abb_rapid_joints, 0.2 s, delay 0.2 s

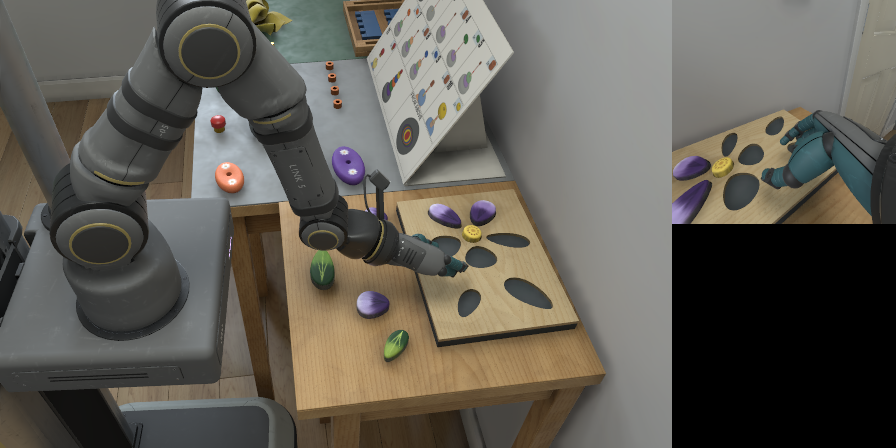R joints -12 29 -2 137 15 -45 59, 505 73 68, 57 51 -65, 68 -74 1, 26, tips 13 13 104, 13 66 106, 5 36 62. Torso joints 538. Base. Camera 314 -514 778, 3 68 -73, 100 -4 0
MoveAbsJ [-12.2,28.9,-1.6,136.7,15.3,-45.1,59.1], vmax, fine, tool0;
g_MoveTo 25.7;
Set_thumb [12.6,12.6,104.5];
Set_index [12.6,65.7,105.5];
Set_middle [5.3,36.1,62.2];
Set_torso [537.8];
Set_base [0.0,0.0,0.0];

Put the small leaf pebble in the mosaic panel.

MoveAbsJ [11.2,28.6,-9.4,143.2,-35.4,-55.2,74.0], vmax, fine, tool0;
g_MoveTo 26.7;
Set_thumb [12.4,12.0,104.6];
Set_index [12.4,66.1,105.6];
Set_middle [5.2,35.9,62.2];
Set_base [0.0,0.3,0.0];
